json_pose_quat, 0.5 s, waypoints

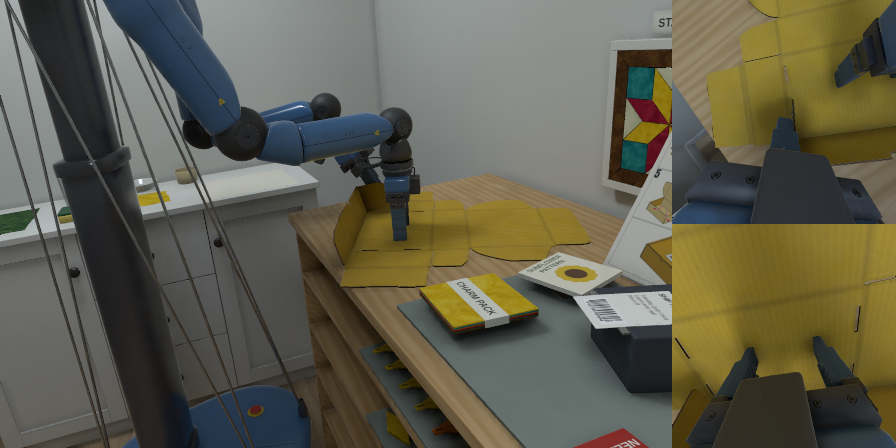R 517 -36 15, 1 0 -100, -22 -98 0, 80. L 483 126 68, 46 -10 -88, -52 -84 -18, 0. Base. Camera 373 -1106 419, 0 94 -33, 99 -4 -10
{"right": {"position": [0.517, -0.036, 0.015], "rotation": [0.000, 0.994, -0.111, 0.003], "gripper": 0.080}, "left": {"position": [0.483, 0.126, 0.068], "rotation": [0.021, -0.927, 0.286, -0.243], "gripper": 0.000}, "base": [0.000, 0.000, 0.000]}

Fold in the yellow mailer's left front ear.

{"right": {"position": [0.514, -0.037, 0.000], "rotation": [0.000, 0.994, -0.108, 0.000]}, "left": {"position": [0.453, 0.075, 0.053], "rotation": [-0.026, -0.963, 0.120, -0.241]}}
